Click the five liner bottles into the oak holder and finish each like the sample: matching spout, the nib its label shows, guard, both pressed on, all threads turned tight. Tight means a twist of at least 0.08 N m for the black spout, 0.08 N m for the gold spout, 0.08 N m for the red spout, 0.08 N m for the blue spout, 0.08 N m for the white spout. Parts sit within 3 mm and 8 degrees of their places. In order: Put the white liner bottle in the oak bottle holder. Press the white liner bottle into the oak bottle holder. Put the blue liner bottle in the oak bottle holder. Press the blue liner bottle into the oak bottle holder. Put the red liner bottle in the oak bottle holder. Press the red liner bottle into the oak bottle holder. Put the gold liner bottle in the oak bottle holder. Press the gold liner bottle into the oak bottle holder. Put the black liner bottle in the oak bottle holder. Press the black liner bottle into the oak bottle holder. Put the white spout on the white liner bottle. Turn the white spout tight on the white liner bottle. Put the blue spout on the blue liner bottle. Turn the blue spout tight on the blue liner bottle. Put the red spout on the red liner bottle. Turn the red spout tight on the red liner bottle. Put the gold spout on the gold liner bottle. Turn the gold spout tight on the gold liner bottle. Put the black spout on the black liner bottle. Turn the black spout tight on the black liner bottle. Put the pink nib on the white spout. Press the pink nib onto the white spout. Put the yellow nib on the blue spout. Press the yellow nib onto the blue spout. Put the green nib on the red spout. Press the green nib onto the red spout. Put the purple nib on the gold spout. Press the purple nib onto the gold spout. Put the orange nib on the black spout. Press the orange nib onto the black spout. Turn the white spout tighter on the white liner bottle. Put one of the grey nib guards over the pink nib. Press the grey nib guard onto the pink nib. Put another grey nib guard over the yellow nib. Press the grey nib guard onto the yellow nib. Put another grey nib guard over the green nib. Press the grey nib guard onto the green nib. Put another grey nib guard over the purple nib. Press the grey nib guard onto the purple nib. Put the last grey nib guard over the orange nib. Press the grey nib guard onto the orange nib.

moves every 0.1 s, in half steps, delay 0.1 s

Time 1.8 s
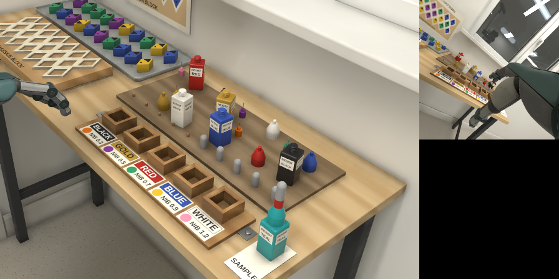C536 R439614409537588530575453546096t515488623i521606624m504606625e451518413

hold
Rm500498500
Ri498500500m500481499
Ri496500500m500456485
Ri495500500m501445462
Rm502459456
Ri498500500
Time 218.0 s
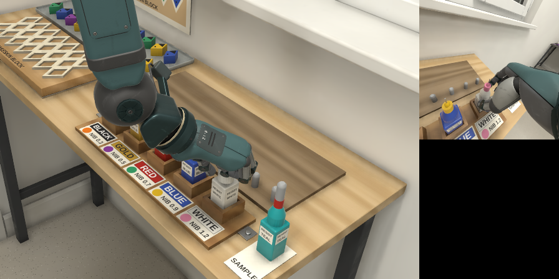C536 R513631411508593537598499482022t515521624i515572625m506544573e453500386

R515502519455446513500
R514504526454438511500
R511504534454430509500
R515504537464440513500t500502500
R526506530475462518500
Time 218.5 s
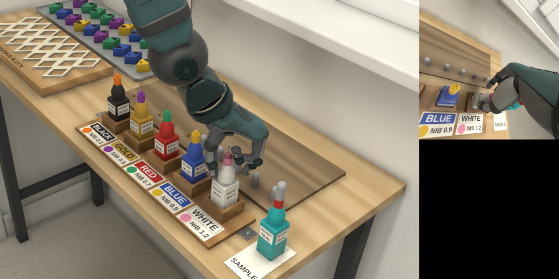C536 R515632415489599493592513536025t515518624i515572625m506544574e452502391

R536506514489492521500t500507500
R540506492499520520500t497509499
R533504469508538513500t493509499
R521502455513546506500t490507499
R499502451515542496500t488501500
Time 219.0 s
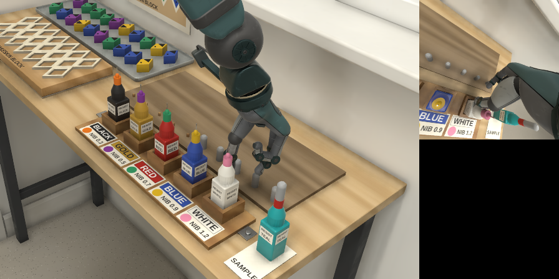C536 R522633415473596492591529529016t522526624i515572625m506544574e456508389

R482498461514532486500t491498500
R469494481509510479500t495496500
R464494498504492476500t501496500
R470496510503492480500t504496501
R478498515506500485500t505497501
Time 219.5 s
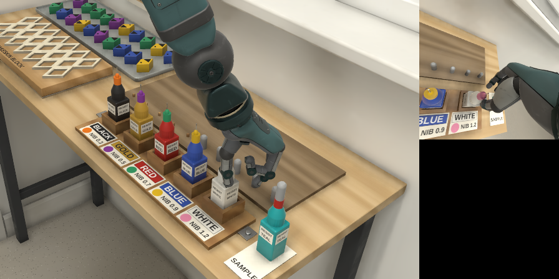C536 R516632409488599504598511518019t511524624i515572625m506544574e453500386

R482498509516518488500t506497501
R486498500524532491500t506499500
R486498496523528493500t505500500
R486500496515518492500t501501500
R492502499509508495500t499501500
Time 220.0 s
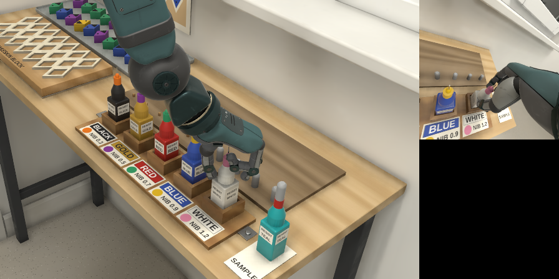C536 R513631411498598521600501502022t517521624i515572625m506544574e452499386

Rt498501500
R500500500
R500500500500500500500
Rt500505500i500496500
R500500502496496499500t500505500
R501498504494492499500t500505500i500496500
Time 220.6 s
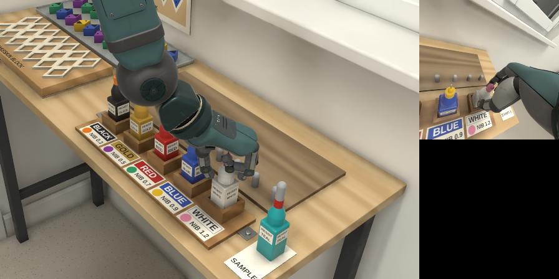C536 R512632411500597523600500500018t516524624i515570625m506544574e452499386

Rt500504500i500496500
R500498500500502500500t500504500i500496500
R499500496516518500500t500499500i500496500
R497502493531536499500t500501500i500499500
R495504493541546494500t501512497i501490497m500500499
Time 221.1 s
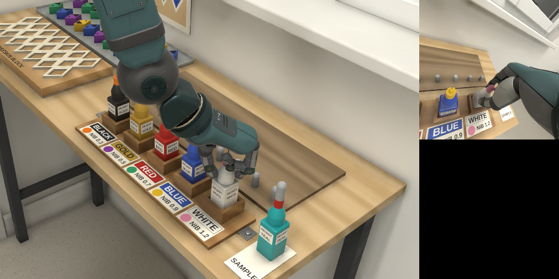C536 R512631411502596528600500493013t515527625i515566626m506544574e453500386

R495504493548546489500t502523493i503480493m500500497
R495506493549542485500t503528489i504473489
R493506493551538482500m500500497
R493508493550532477500t505527490i504474489m500500497
R495508493546526477500t506526490m500500497
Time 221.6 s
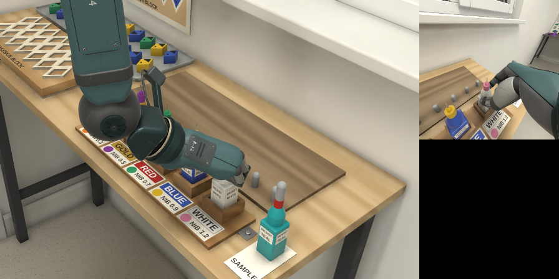C536 R512632411530574561590500456008t513531623i516564625m507544570e458510387

R497504493529516484500i503473489m500500497
hold
Rt506525491i501472488m500500497
hold
Rt506519494i503478492
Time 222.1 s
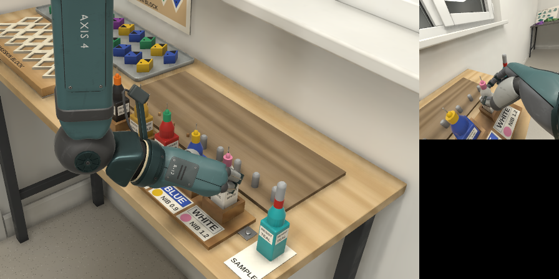C536 R512632411542559569585500448008t513531624i515565625m507544566e460515387

Rt502507498i502493498m500500501
Rt500500499i501502500m500500502
R500498498t500498499i501504500
Rt500496500i501505500
Rt501494501i500505500m500500503
Rt502494501i499502500m500499505
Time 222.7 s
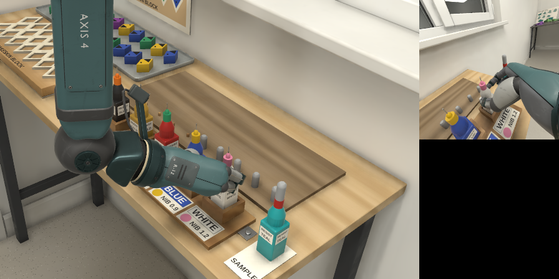C536 R512632411542559569585500448015t513527623i517569625m507544567e460515387

Rt502496501m500500505
Rt501499500i499500500m500500504
R500500500500500500500i499500500
R500500500498498502500m500500502
R504498501482492509500
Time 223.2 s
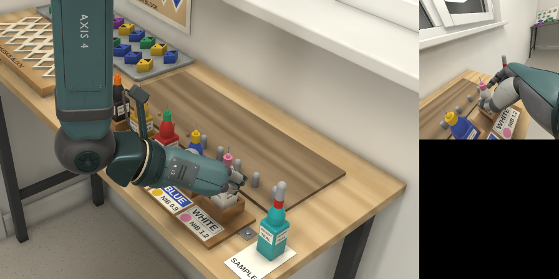C536 R512632411542560568585500448019t515523624i515571625m507543573e460515387

R506496501465482519500
R507492505450470523500
R507492507442460523500
R507492507440452519500
R507494507445448514500
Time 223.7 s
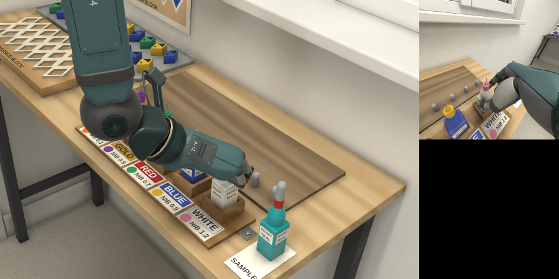C536 R512632411512590542597499476019t515523624i515571625m507543574e454502386

R505496507452450509500
R503496507463456504500t500504500i500495500
R501498504478474501500
R500500502492490499500t500504500i500495500
Rt500504500i500495500
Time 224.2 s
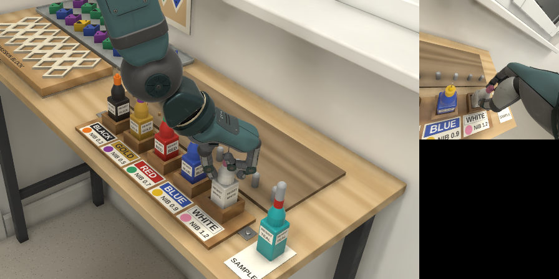C536 R513631411499599517600500507014t515526624i515567625m507543574e452499387

Ri500495500
Rt500499500i500499500
Rt501509498i501490497m500500499
Rt502520494i503480493m500500497
Rt503528490i505473488
Rm500500497
R500500500502504500500t503527490i505473489m500500497
R498500498516520500500m500500497
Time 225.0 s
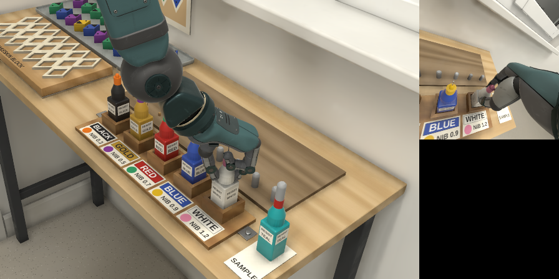C536 R513632411499598517600500507009t515529624i515563625m507544571e452499387

R497500493531536499500m500500497
R495502493541546496500
R495504491546548493500t506527490i505473488m500500497
R493506491550546488500
R493508491551542482500t510526490m500500497
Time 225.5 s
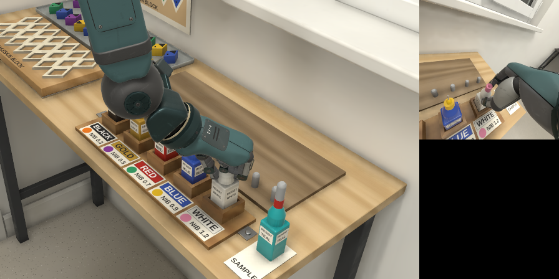C536 R512632411514588546596500471008t510530623i516563625m507544566e455503386

R493508491550534477500
R495510493544528478500t511525491i505471487m500501498
R499508496526516486500
R502504498511506494500
Rt511523492i505472488m500500499
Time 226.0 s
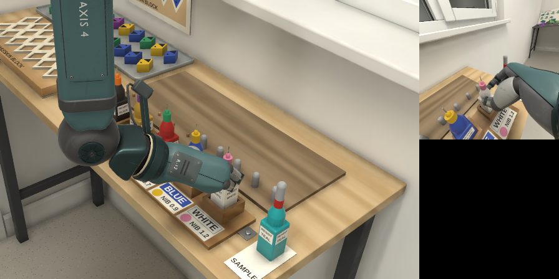C536 R511632410539563567586501449007t510533622i515564626m507545563e459513387

hold
Rt509517495i504478492
Rt503506499i501492498
Rt500499500i499501500m500500501
Rt500497500i499503500
Rt500495500i499504499
Rt504492501i500505499m500499505
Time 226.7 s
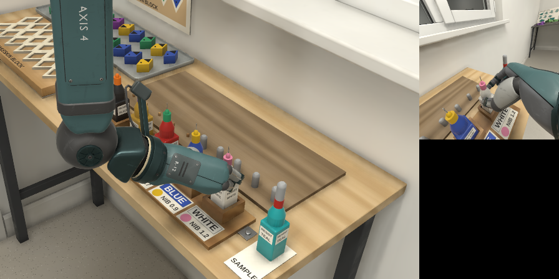C536 R512632411540562567586501449011t509530622i515568626m507545563e460514387

R502500498t506492502i500503500m500499507
Rm499499507
Rt503499501m499500506
Rm500499503
R500498500496498501500m500500502
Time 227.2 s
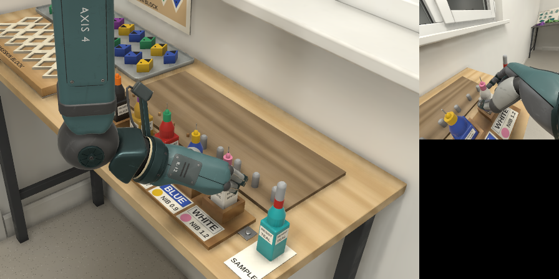C536 R512632410540563567586500449020t515522624i515572626m506543572e460514387

R502498502480490509500m500501501
R505496505465480517500m500501501
R507494505450468521500
R507492507444458522500m500500501
R507492507443450518500
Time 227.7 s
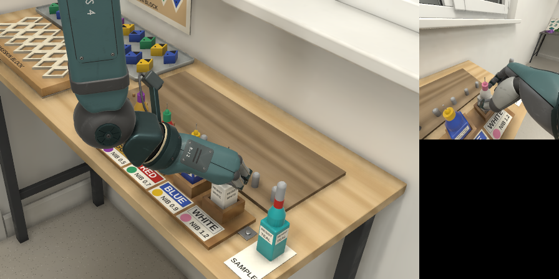C536 R512632411520583551594499465019t515523624i515571626m506544574e455503386

R505494509446446512500
R503496509455448505500
R503498507463456502500t500505500i500494500
R502498502480474501500
Rt500505500i500493500
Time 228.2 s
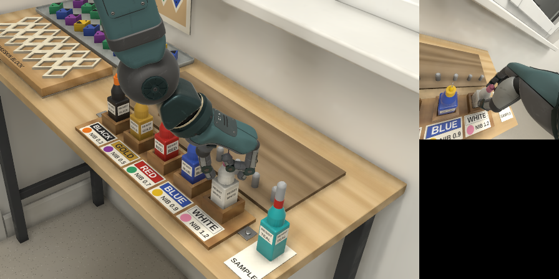C536 R513631411498599516600500509016t515525624i515569626m506543574e452499387

R500500500500498500500t500504500i500493500
Rt500500499i500497500
R500502500500500500500t501511497i502488496m500500499
Rt502523493i504477491m500500497
Rt503531488i506470486
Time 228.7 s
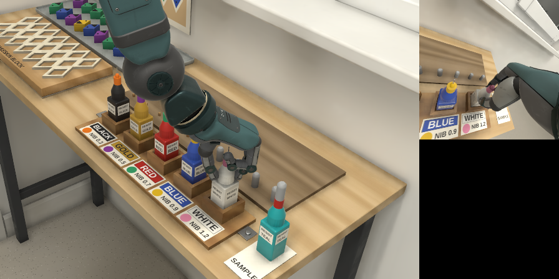C536 R513632411498599514599500510009t515529624i515563625m506544573e452499387

Rm500500497
Rt503530488i506470487m500500497
R500500502502504500500m500500497
R498500498516522500500m500500497
R497500495533540499500
R497502493543550495500t506530488i506470486m500500497
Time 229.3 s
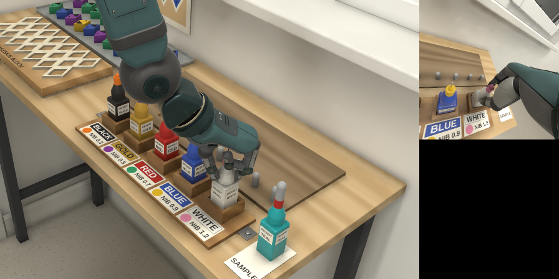C536 R512632411501597526600500495008t513530624i515563626m507544568e453500386

R495504491552554492500t506525491i505473489m500500497
R493506491557552486500t508528489i505471487m500500497
R491508491558546481500t511529489i506470486m500500497
R493510491554538476500m500501498
R495512491549528473500t515526490i504468485
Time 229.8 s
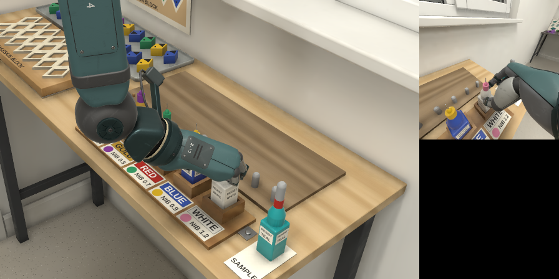C536 R512631411532571562589501453006t507533622i515565626m507544563e458509386

R499510496531516481500t510525490m500501499
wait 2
Rt507518494i504474490
Rt502506499i501491498
R507502497t500499500i500501500
Rt500496501i500503500
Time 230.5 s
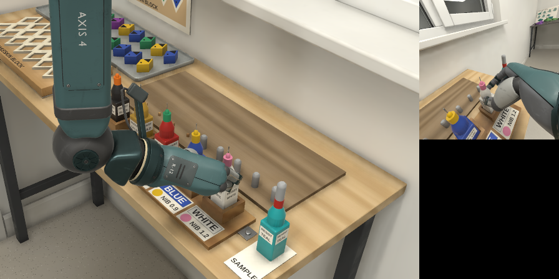C536 R511631411542559569585501447006t507535621i515567626m507545563e460515387

R507502497t501494500i501504499
R504496499t503497501i500500499m500500502
R504470501m500499503
R504438501496498499500t503501501i500498500
R512416502488494502500
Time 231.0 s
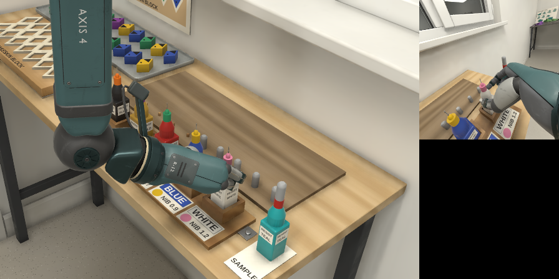C536 R512627411542559569585500448012t509529622i515569625m507544565e457508386

R519416505477488505500t503500501i500498500m500499503
R529438510465480505500t503499501i500498500m500498504
R536466514455472505500t503499501i500498500m500498504
R546490517446464508500t502499501m500499504
R552506518442458511500t502499501
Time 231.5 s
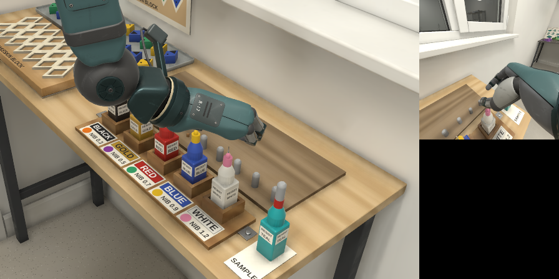C536 R519612412529579554593490465010t513529624i515566626m507542569e448492384

R554514520440452511500
R552520520442448511500m499501502
R548532517448450510500
R542550515458456510500
R531574511469466507500m500501502
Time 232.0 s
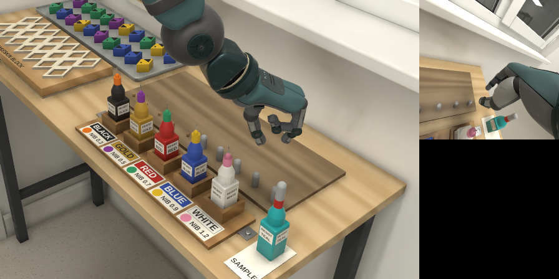C536 R532621416503599510598495517011t515528625i515566626m506542572e452500387

R521592507479474505500
R512586504490486502500
R504566503496494499500
R500536500
hold
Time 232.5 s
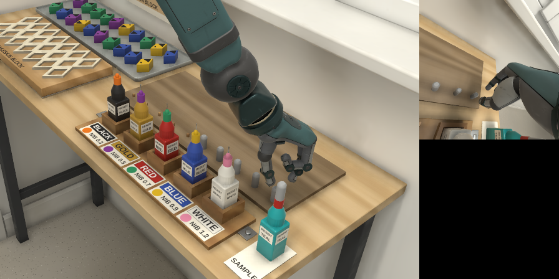C536 R535639417500600500595501530011t515528625i515566626m506543574e459515389

hold
hold
hold
R497516508500498500500
R494530515
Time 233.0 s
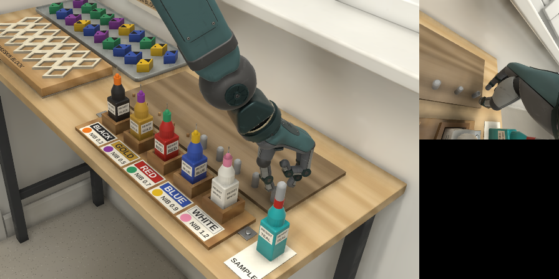C536 R535641417500600500595500530011t515528625i515566626m506543574e460516390

R494534513500498500500
R497528506t500506500i500494500
R500518502
R500508500i500494500
R500502500t500505500i501494500
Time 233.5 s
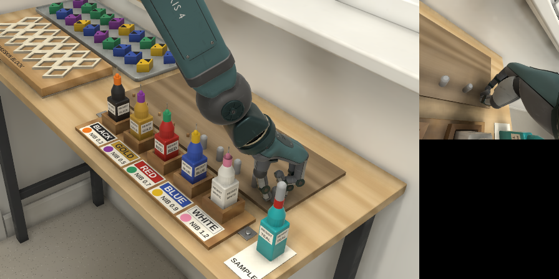C536 R534647419500600500595500531003t515534625i515560626m506543574e461522391

Rt500505500i501494500
Rt500502499i500497499
Rt501505498i501494498m500500499
R500496500t501508497i501491497m500500497
R500472500i501492497
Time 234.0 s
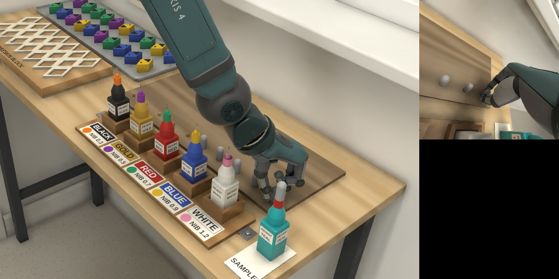C536 R534647419500600500595500531001t515535624i516558626m506543573e461521391

R496444499t501509497i502491497m500500497
R488416496m500500497
R479400493m500500497
R464404486
R448416482m500500497
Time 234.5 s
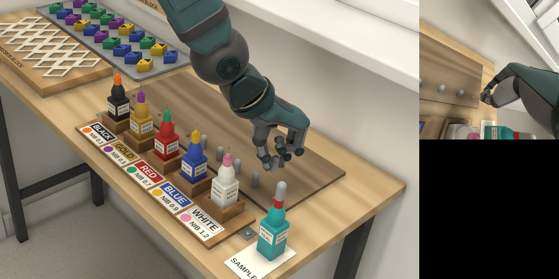C536 R530626417501600500595499531001t515535624i517558626m506544569e453502389

R435434478
R429450475
R439470476m500500497
R454486483
R475496492
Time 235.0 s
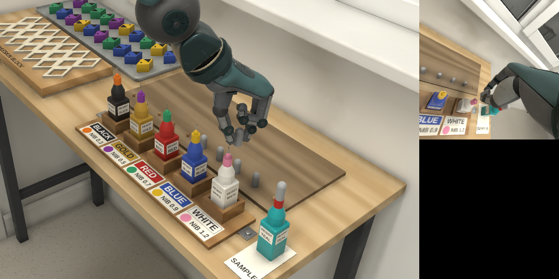C536 R514614411501600500595499531001t515535624i517558626m506544565e443487385

Rm500501498
hold
hold
R500512500504504501500
R498522502506508501500
R498524500504506501500
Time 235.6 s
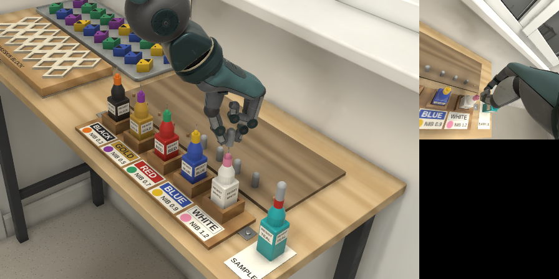C536 R513615411500600501596500529001t515535624i517558626m506545563e444488385

R500522500
R500516500
R500510500t501506499i500494498
Rt500502499i500498499
R500498500t500499500i500501500
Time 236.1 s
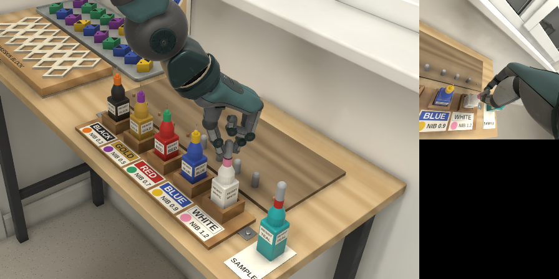C536 R513620411500600503596499527002t515535624i516558626m506545563e446490386

Rt500497500i500503500
Rt500495500i500505500
Rt500494500i499507500m500499505
Rt500496500i499505500m500499504
Ri499502500m500499508
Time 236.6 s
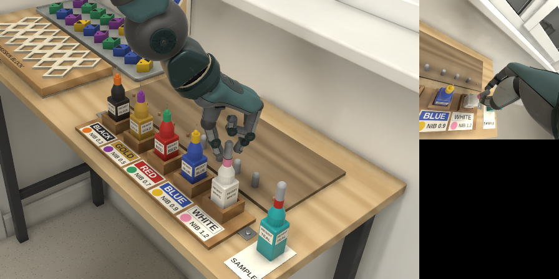C536 R513619411500600503596499527010t515529624i516565626m506544565e445490386

R500496500
R506478503m500501504
R512462504498498502500m500500502
R521466507496494501500m500500502
R525484510494494501500m500500502
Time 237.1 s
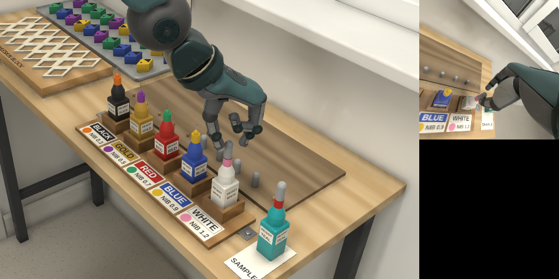C536 R514614412499600502596500528012t515528624i515566626m507543572e443487385

R517506507496496501500m500500502
R504522501
R496530497500500500500
R494540497t500501500
R496542499
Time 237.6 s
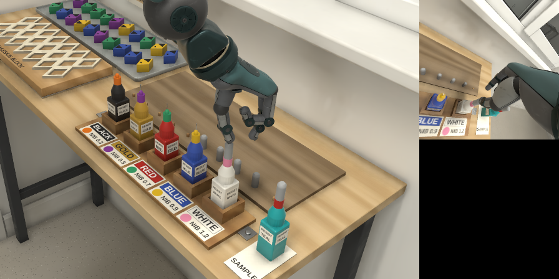C536 R517614413499600500595501531010t515529623i515566626m507543574e445489386

hold
Rt501498502
hold
R499536496t501497503
R500516498
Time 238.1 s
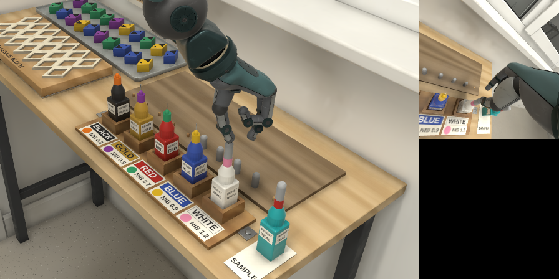C536 R516614413498600499595502531009t514530623i515566626m507543574e445489386

R502496500t502496503
R513492510500498500500
R523498524499496504500
R535526538497496508500t500501499
R545558547497494510500t499502498
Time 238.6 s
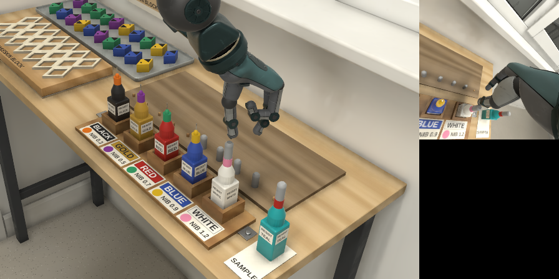C536 R521615418494600498594507533013t516527626i515566626m507543574e447492388

R544586545497494508500
R531598533497496506500
R515588519
R507568509500500500500
R502538502
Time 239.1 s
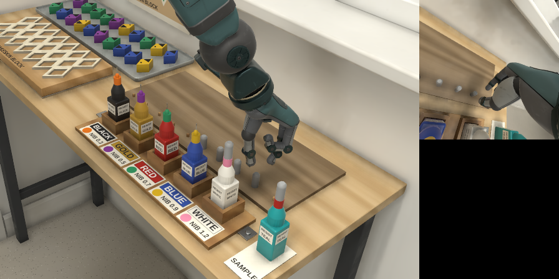C536 R528637425488599495593513536011t515528624i515566626m507543574e457513394

hold
R500500500
hold
R500500500500498498500
R502498500495486491500
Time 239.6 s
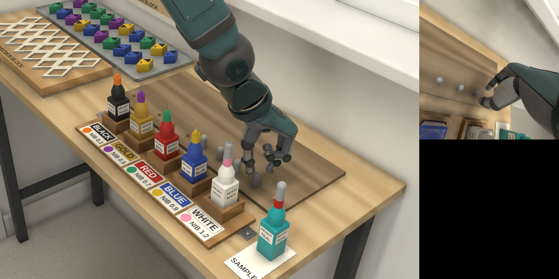C536 R528639425489599495593512536011t515528624i515566626m507543574e457514394

R502498500488472484500
R502496500484460475500
R504496501478452470500
R504500501475450468500
R502504498475454468500
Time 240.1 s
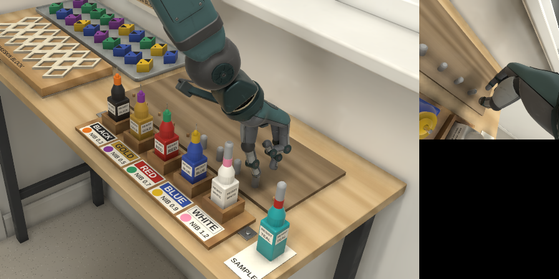C536 R530638425516596479575502566011t515528624i515566626m507543574e456513395

R502508498480466475500
R502510500487476482500
R500508500493488491500
hold
R500500500500500500500
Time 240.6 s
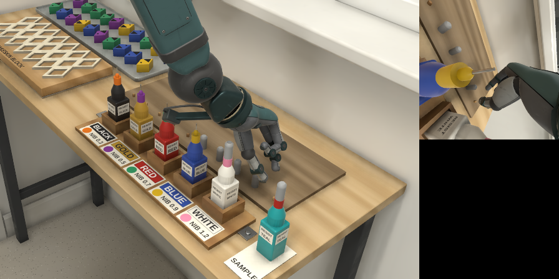C536 R531640424534590473561500579011t515528624i515566626m507543574e457515396

R500500500
R498502502
R484512510500498500500
R473524518500494500500
R475532516
R486532510500498500500t500504500i501494500
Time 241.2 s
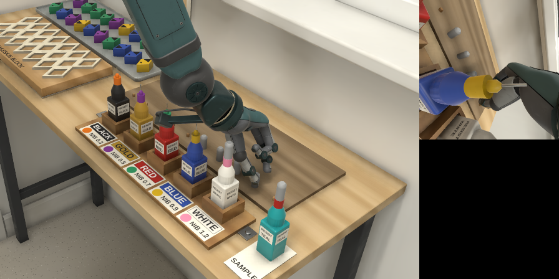C536 R527644427535590474559500581011t515528624i515566626m507543574e457517399

R493522505500498500500
R498510502t500504500i501493500
Rt500504500i500494500
Rt500504500i500494500
Rt500504500i500499499
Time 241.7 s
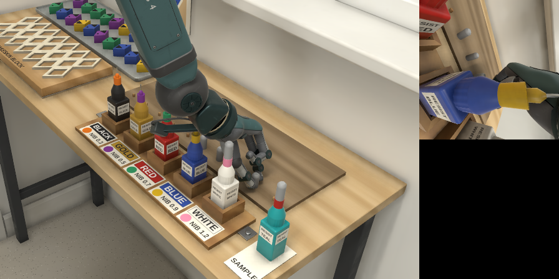C536 R526647428535590474558500581002t515533625i516558627m507543574e457519399

Rt500502499i501494498
R498496500t500506498i501490497m500500497
R498474500t501507498i502489497
R494448499m500500497
R478424499t500508498m500500497
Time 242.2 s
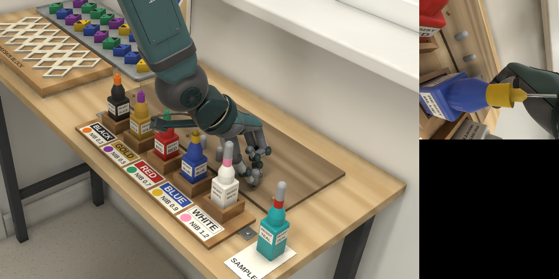C536 R526642428535590475558500581001t515533625i516556626m507543571e456515399

R462412496500498500500m500500497
R442412495500496500500m500500497
R428420493498494500500
R422430492498494500500t502509497m500500497
R426442493500494502500
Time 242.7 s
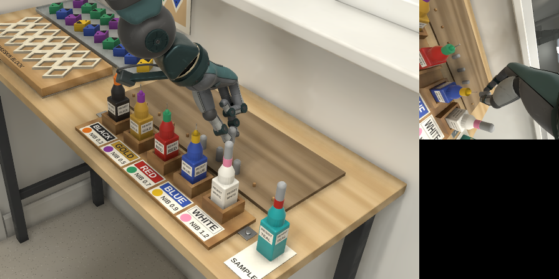C536 R508618426537590476554500584001t515534624i517556626m507543566e443492396

R440460495500494502500
R456478497t501508498m500500497
R476492498
R492498499
Rm500501499
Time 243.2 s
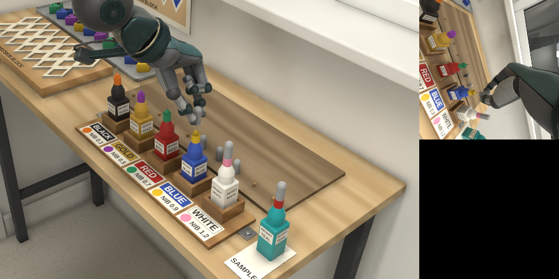C536 R500614426537590477552500585002t515533624i517556626m507544563e437485395

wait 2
R499502504500498500500
R499504506
R499510504
R500518502
R500522500
